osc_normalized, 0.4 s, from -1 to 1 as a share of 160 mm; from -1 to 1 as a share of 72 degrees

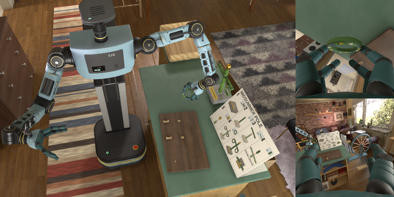R 514 -236 427, 33 94 -7, 93 -34 -11, 112, tips 19 -66 131, 19 66 131, -19 66 131, -19 -66 131. L 169 493 120, -24 -52 -82, 87 27 -42, 68, tips 18 41 131, 19 -43 131, -19 -19 128, -19 18 128. Base. Camera 1091 53 1444, -58 11 -81, 21 98 -1

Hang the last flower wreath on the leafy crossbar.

[0.000, 0.000, 0.000, 0.000, 0.000, 0.000, -1.00, 0.000, 0.000, 0.000, 0.000, 0.000, 0.000, 0.000, 0.000, 0.000, 0.000, 0.000, 0.000, -0.283, 0.364, 0.168, 0.240, 0.143, -0.291, 0.06, 0.000, 0.000, 0.000, 0.000, 0.000, 0.000, 0.000, 0.000, 0.000, 0.000, 0.000, 0.000, 0.000, 0.000, 0.000]
